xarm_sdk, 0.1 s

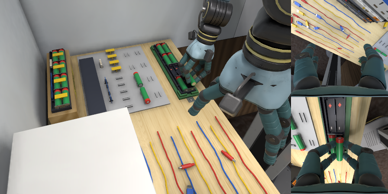R 182 -324 48, 24 -7 -97, -83 50 -24, 13, tips 19 -14 131, 19 16 131, -19 15 131, -19 -14 131. L 457 -84 267, 0 0 -100, 0 -100 0, 112, tips 19 66 131, 19 -66 131, -19 -66 131, -19 66 131. Base. Camera 716 -43 561, -51 -46 -73, -68 73 0
right.set_servo_cartesian([181.9, -323.9, 48.3, -166.0, 3.6, -119.8])
right.set_gripper_position(101)
right.move_thumb(18.6, -13.9, 130.7)
right.move_index(18.6, 15.6, 130.6)
right.move_middle(-18.6, 15.0, 131.3)
right.move_ring(-18.6, -14.3, 130.8)
left.set_servo_cartesian([457.3, -84.1, 267.5, -179.9, 0.1, 0.0])
left.set_gripper_position(850)
left.move_thumb(18.6, 66.1, 131.0)
left.move_index(18.6, -66.1, 131.0)
left.move_middle(-18.6, -66.1, 131.0)
left.move_ring(-18.6, 66.2, 131.0)
base.move(0.0, 0.0, 0.0)

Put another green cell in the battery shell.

right.set_servo_cartesian([181.6, -324.6, 45.7, -165.9, 3.6, -119.8])
right.set_gripper_position(1)
right.move_thumb(18.6, -5.6, 127.5)
right.move_index(18.6, 3.6, 125.8)
right.move_middle(-18.6, 0.8, 125.6)
right.move_ring(-18.6, -0.9, 125.2)
left.set_servo_cartesian([457.1, -83.9, 267.6, -179.9, 0.1, 0.0])
